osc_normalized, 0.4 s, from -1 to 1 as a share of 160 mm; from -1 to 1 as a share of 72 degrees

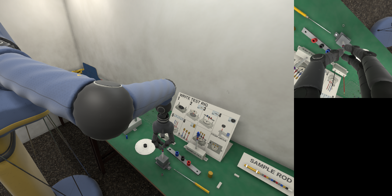R 603 -565 953, -1 0 -100, -69 72 1, 0, tips 0 -9 176, 15 12 178, -15 5 176. Base. Camera 183 -1046 1653, 48 70 -52, 80 -59 -5

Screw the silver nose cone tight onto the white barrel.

[0.007, -0.034, -0.003, -0.004, -0.001, -0.584, 1.00, 0.000, 0.000, 0.000, 0.000, 0.000, 0.000, 0.000, 0.000, 0.000, 0.000, 0.000, 0.000]
